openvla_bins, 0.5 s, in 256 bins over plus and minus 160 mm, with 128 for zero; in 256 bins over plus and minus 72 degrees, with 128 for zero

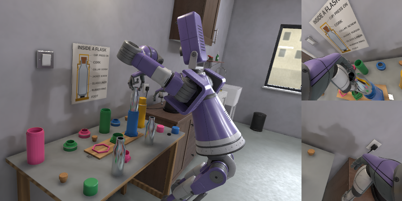R 61 9 1622, -13 96 25, -60 -28 75, 85, tips 14 -3 124, 24 96 126, 7 97 125, -10 40 66. L -93 -77 1237, -12 96 25, 99 12 1, 28, tips 15 -25 124, 24 -68 125, 6 -69 125, -10 -43 56. Base. Camera 571, 13 -96 -24

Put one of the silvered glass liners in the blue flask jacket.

128 128 128 128 128 128 225 128 128 128 128 128 128 128 128 128 128 128 128 118 199 146 128 128 128 37 128 128 128 128 128 128 128 128 128 128 128 128 128 128 128
